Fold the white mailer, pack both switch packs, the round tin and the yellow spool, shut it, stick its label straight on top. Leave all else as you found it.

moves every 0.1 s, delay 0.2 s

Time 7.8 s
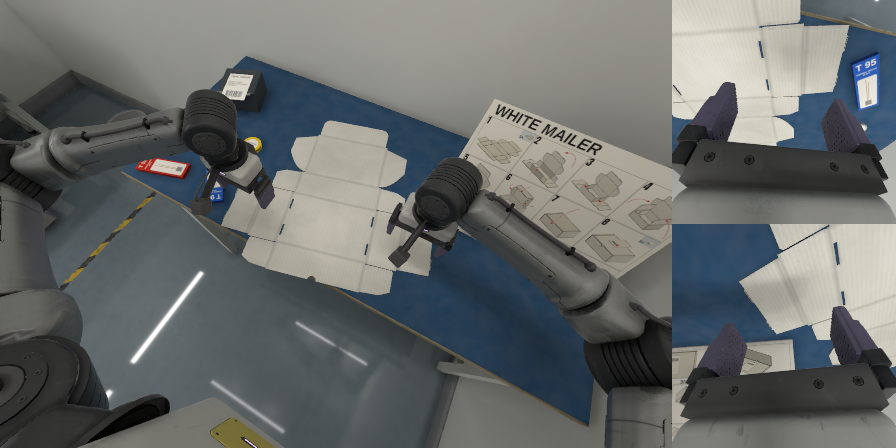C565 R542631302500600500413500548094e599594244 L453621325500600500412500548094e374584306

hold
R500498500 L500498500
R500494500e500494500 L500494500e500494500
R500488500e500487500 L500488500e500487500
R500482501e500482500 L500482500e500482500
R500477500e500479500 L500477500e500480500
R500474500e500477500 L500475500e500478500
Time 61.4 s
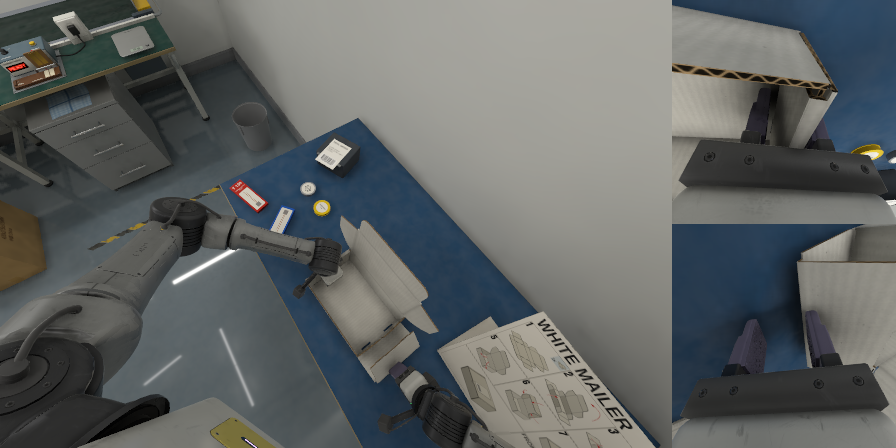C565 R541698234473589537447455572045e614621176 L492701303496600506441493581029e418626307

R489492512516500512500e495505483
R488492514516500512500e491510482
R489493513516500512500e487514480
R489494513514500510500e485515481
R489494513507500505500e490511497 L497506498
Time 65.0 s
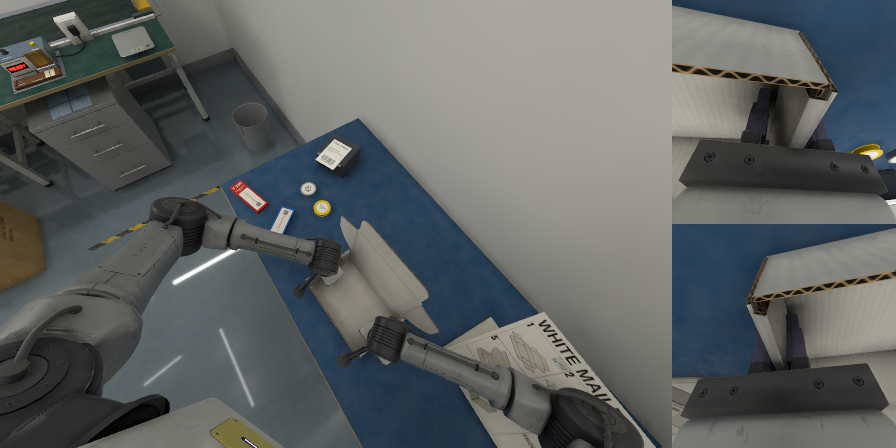C565 R527699254500600500441500581009e596628218 L492701303496600506441493581029e418626307

hold
hold
R500505497500500500496
R500506497
R499511497500500500497
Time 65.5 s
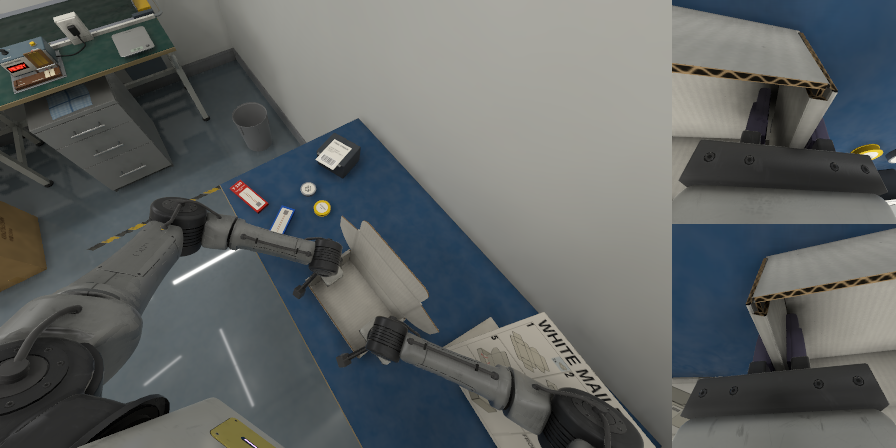C565 R527699254500600500441500581009e596628218 L492701303496600506441493581029e418626307

R500514497499500499505e496503502
R501517495495500497500
R502518493493500495500
R502512494495500496500
R502512494496500497506
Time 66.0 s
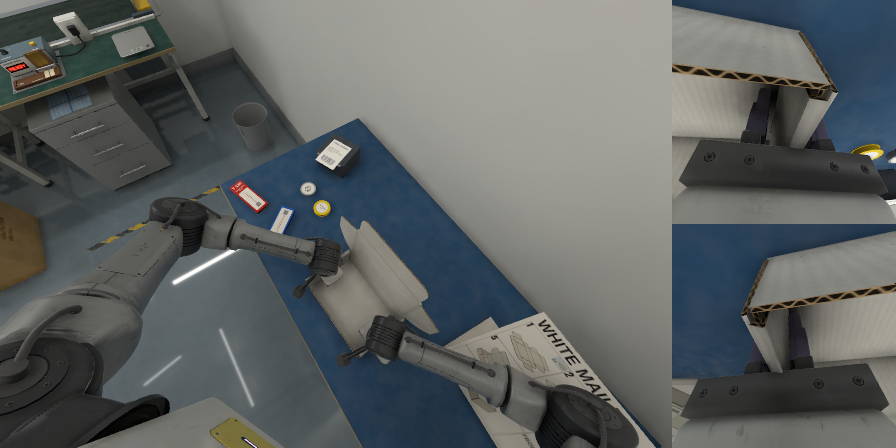C565 R527701254501600499441502581014e595629220 L492701303496600506441493581029e418626307

R502513493494500496500
R503514493494500495500
R502514494495500497500
R502514494496500497507
R502515494495500496500
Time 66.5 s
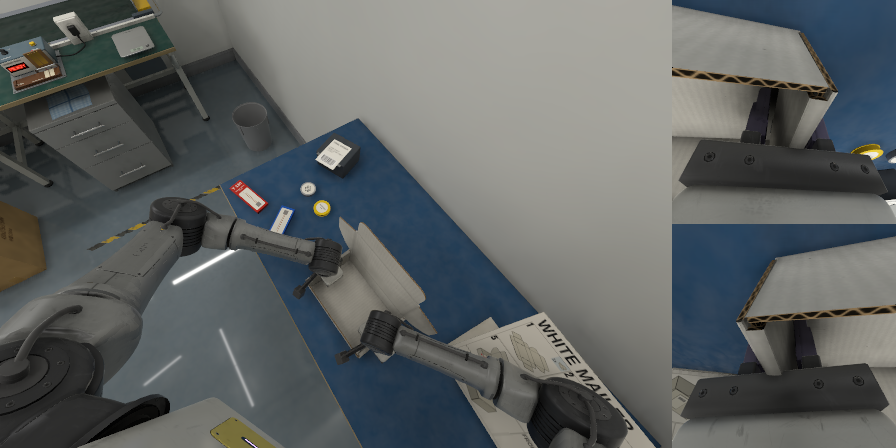C565 R528702253508599490441513580023e593629222 L492701303496600507441493581029e418626307

R502517494494500496500
R501517495
hold
hold
R499511498502500501500 L498497497496500498500
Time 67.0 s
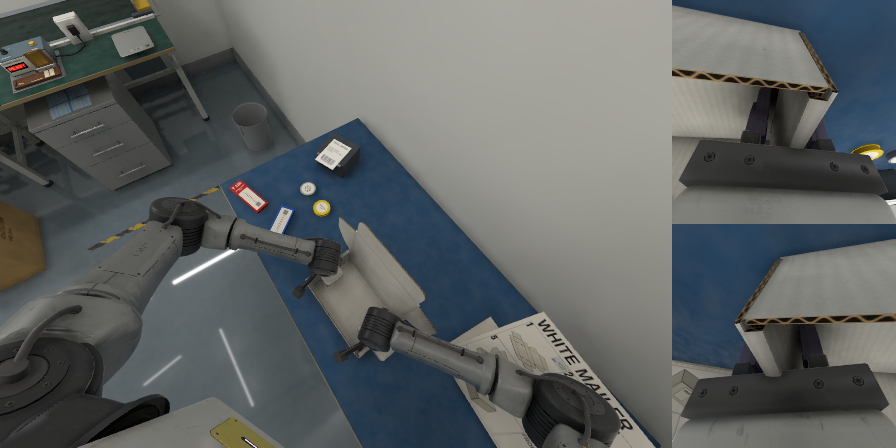C565 R528702252511598485442518579030e591629224 L492701303497600506441493581029e417626307

R498504500506500504500 L499485495494500496500
R497494501509500507500 L499466497496499497500
R496482503510500508500e514491490 L499453500498499499540
R497464504507500505500e515484498 L493455507499495500540
R501452502503500502470e515481503 L484464516500491500540
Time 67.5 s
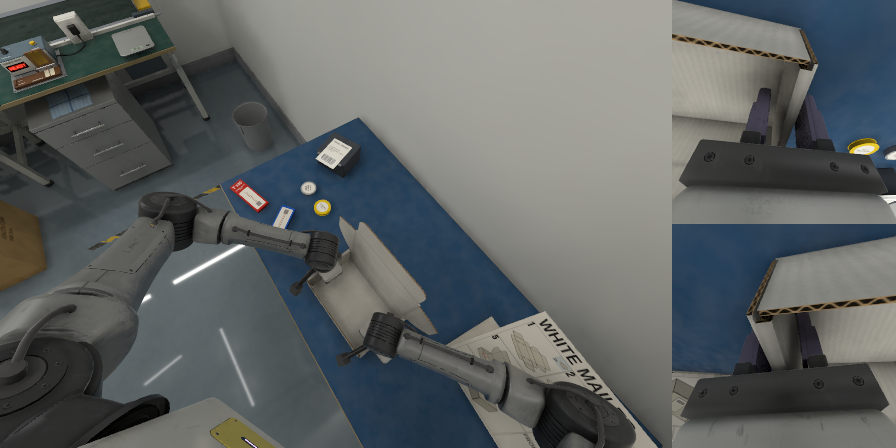C565 R527699253503600495440506580030e595628221 L492691301501600501440500580029e414623309

R506454491e518481498 L474479524500486501540
R514461479e522481488 L469492527499483501533
R523471468e526483475 L469498527499481500500
R528481463e529484465 L469498528500481500500
R526487465e525485465 L468498530500481500500
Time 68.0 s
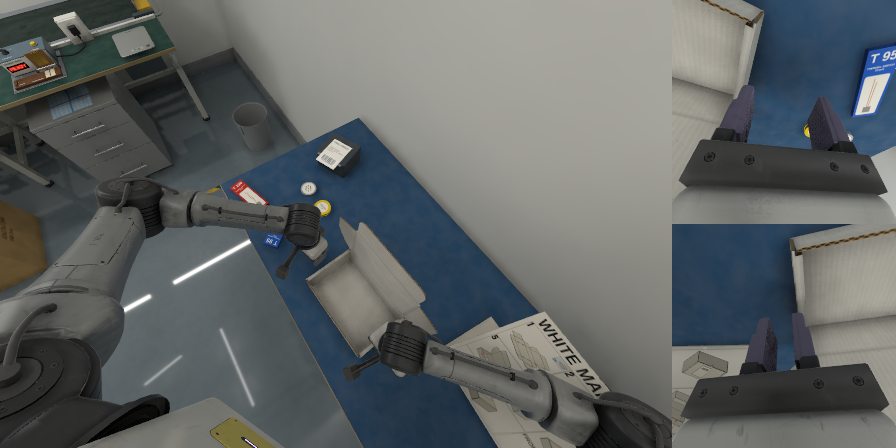C565 R531677248500600500440500580016e604619218 L480677312500600500424500565065e403614311

R520491473e518487471 L468498529500482500500
R510495485 L472498525500485500500
R503499495 L479499519500488500500
L489499510500493500500
L497500503
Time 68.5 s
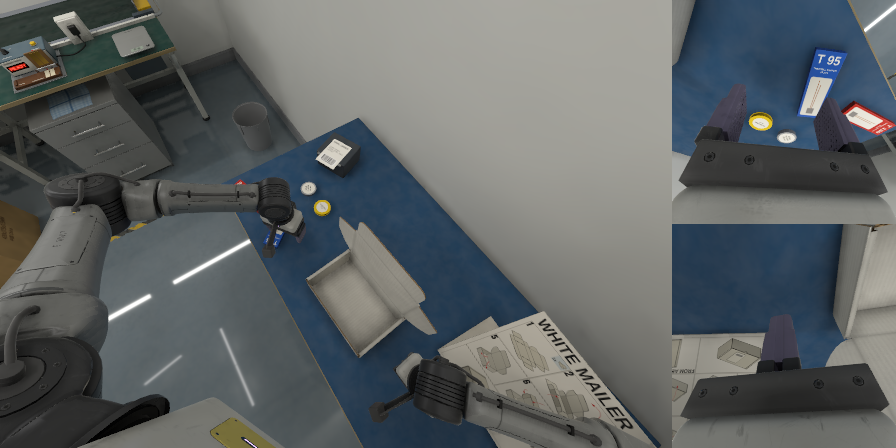C565 R541671234500600500440500580000e616612203 L464676327500600500407500537076e389606308

hold
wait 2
L500500500
R500501501
hold
R500501501
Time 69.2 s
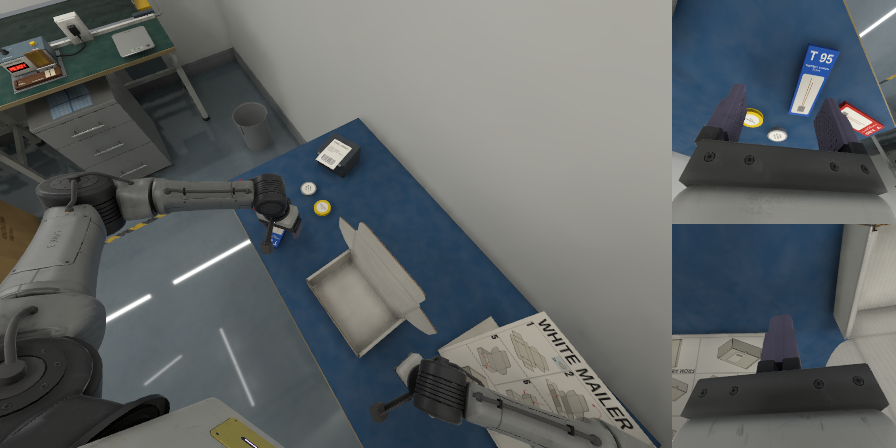C565 R541671234500600500440500580000e616612203 L463676328500600500406500533076e387605308

hold
hold
B499500498
B498501489
B496502472
B494503457
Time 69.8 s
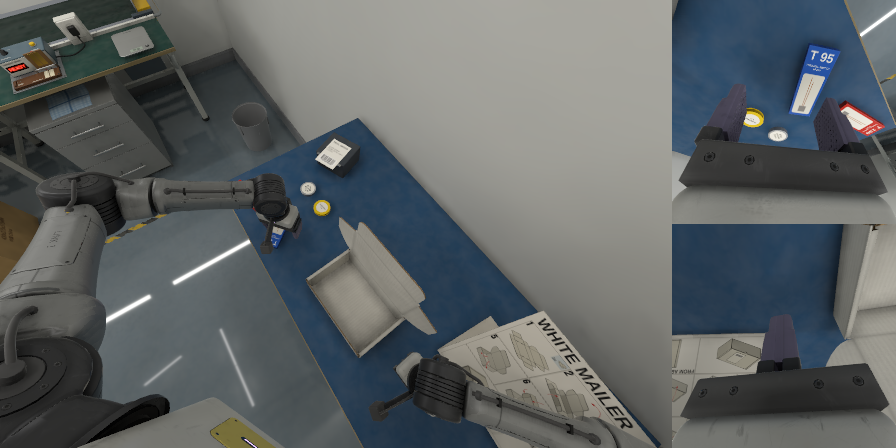C565 R541671235500600500440500580000e616612203 L463676328500600500406500533076e387605307

B494503452
B494502458
B496502473
hold
hold
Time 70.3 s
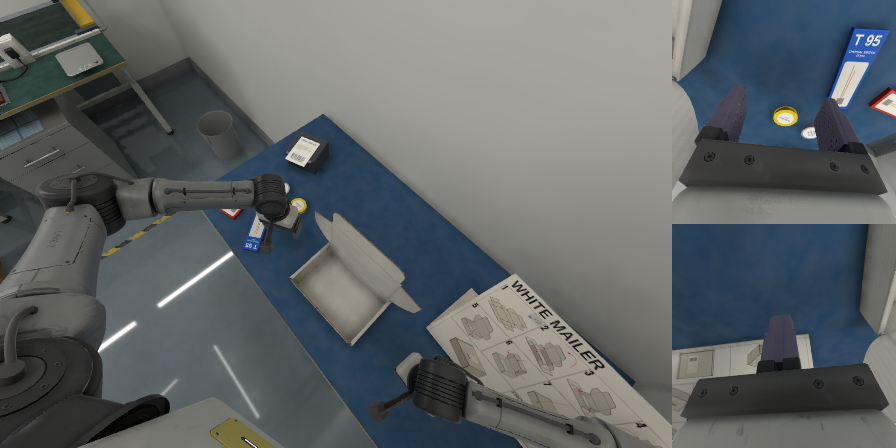C565 R541671235500600500440500580000e616612205 L463676328500600500406500533076e386605307

hold
hold
hold
hold
L489504504500498500500
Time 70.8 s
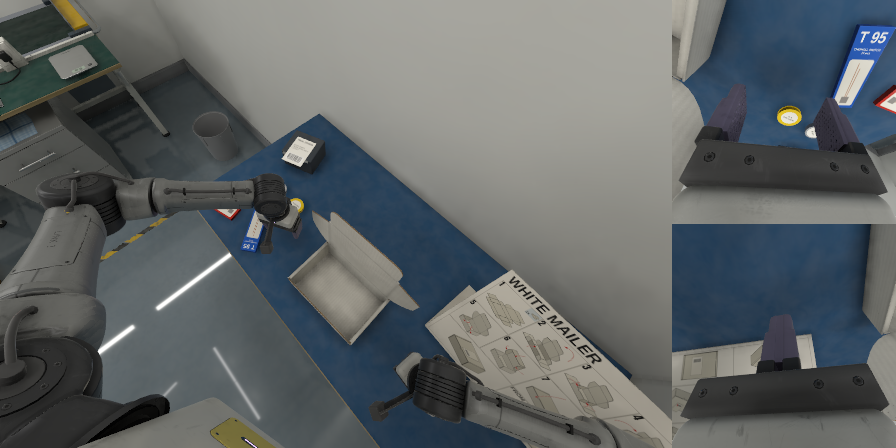C565 R541671235500600500440500580000e616612203 L463676328500600500406500533076e387605308

L478509508500496500500
L466514512500495500500
L460517514500494500500
L459517514500494500500
L459517514500494501500
